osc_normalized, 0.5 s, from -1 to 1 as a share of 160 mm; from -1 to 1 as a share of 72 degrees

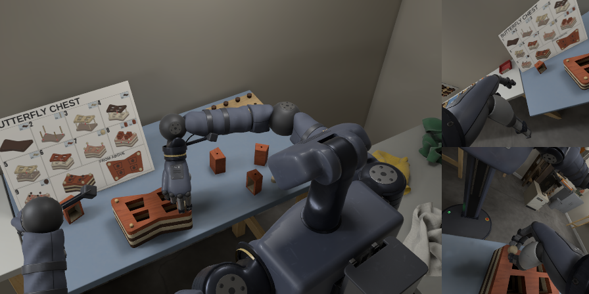R 429 97 105, 1 -2 -100, -87 49 -2, 13, tips 14 32 124, 24 60 125, 6 60 125, -10 43 56, -22 42 51. L 421 450 252, 1 0 -100, -100 -10 -1, 96, tips 15 13 123, 24 -105 124, 6 -106 126, -10 -40 66, -21 -39 59. Base. Camera -297 500 1147, 57 -42 -71, -58 -81 1

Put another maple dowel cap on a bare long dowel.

[0.002, 0.001, -0.038, 0.000, 0.000, 0.000, 0.99, 0.000, 0.000, 0.000, 0.000, 0.000, 0.000, 0.000, 0.000, 0.000, 0.000, 0.000, 0.000, 0.000, 0.000, 0.000, 0.000, 0.000, 0.000, 0.000, 0.000, 0.000, -1.00, 0.000, 0.000, 0.000, 0.000, 0.000, 0.000, 0.000, 0.000, 0.000, 0.000, 0.000, 0.000, 0.000, 0.000, 0.000, 0.000, 0.000, 0.000]
